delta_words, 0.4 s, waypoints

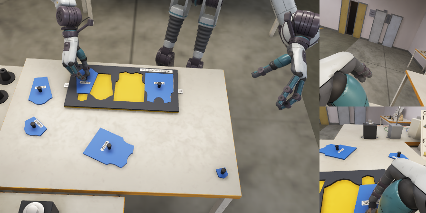R -254 1050 903, 42 89 -20, -40 -2 -92, 3, tips 21 41 153, 24 74 155, 9 55 79. L 416 773 646, -67 66 -33, -37 10 93, 119, tips 21 13 152, 30 -130 154, 6 -130 154. Camera 1089, 6 81 58, 100 -7 0

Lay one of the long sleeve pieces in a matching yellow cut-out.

R left 1 open 2t500499500i500502500m500500500 L right 0
